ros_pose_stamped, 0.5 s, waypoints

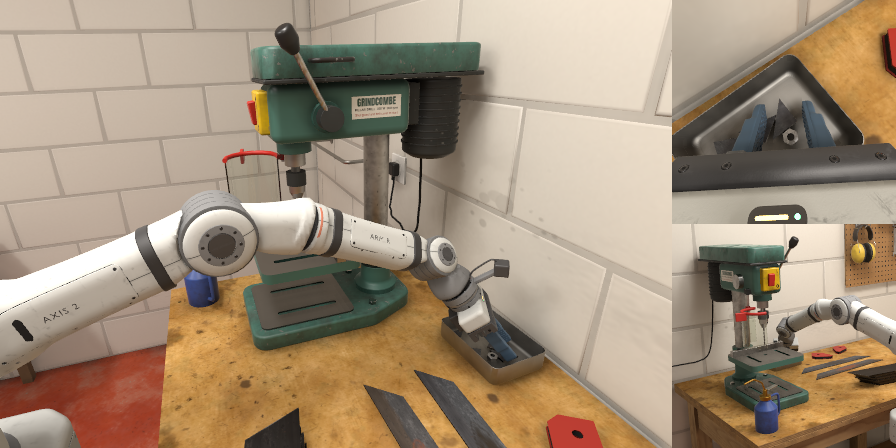R 39 -859 35, -32 -56 -76, -87 50 -1, 38. Camera -436 -381 533, 88 -29 -38, -32 -95 -3
pose: {position: {x: 0.0391, y: -0.8593, z: 0.0347}, orientation: {x: 0.470, y: -0.813, z: 0.175, w: 0.295}}
gripper: {position: 0.0381}

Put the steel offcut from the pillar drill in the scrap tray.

pose: {position: {x: 0.0455, y: -0.8231, z: 0.1082}, orientation: {x: 0.470, y: -0.813, z: 0.175, w: 0.296}}
